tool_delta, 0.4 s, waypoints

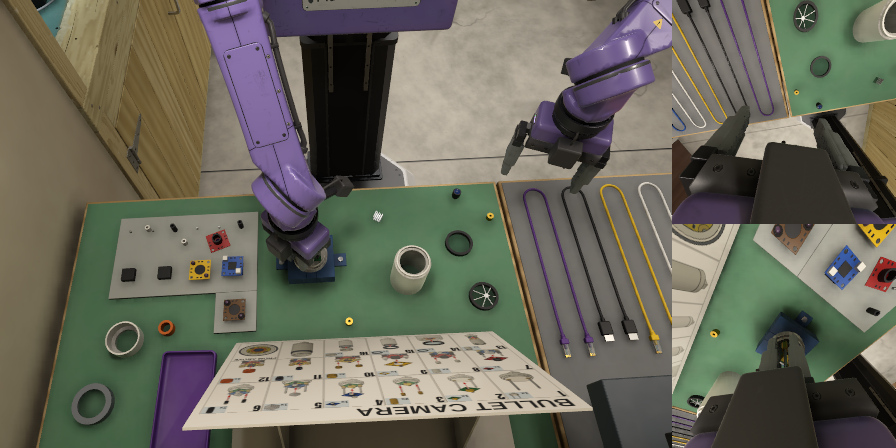R -60 733 323, 0 100 0, -76 0 65, 16. L 314 622 413, 0 100 0, -94 0 33, 94. Base. Camera 796, 0 89 46, 100 0 0

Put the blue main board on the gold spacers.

R501501471500500500534 L500500500 B500500500
